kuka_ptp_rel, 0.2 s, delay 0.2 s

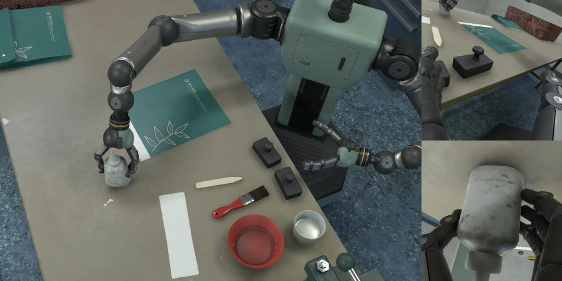R joints 93 59 -76 65 -76 -4 -26, 705 -493 72, 50 8 -86, -46 87 -18, 70, tips 0 -44 145, 23 44 147, 0 44 147, -23 34 147. L joints 8 48 -7 131 -52 26 161, 397 53 94, 6 -100 -7, -96 -7 26, 126, tips 0 76 145, 23 -74 147, 0 -74 147, -23 -74 147. Torso joints 473. Camera 1350 3 1425, -53 -16 -83, -36 93 5

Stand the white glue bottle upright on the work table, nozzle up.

R: PTP_REL {A1 -0.35, A2 0.10, A3 0.01, A4 0.18, A5 0.32, A6 -0.03, A7 0.04}
R: GRIP(55.4)
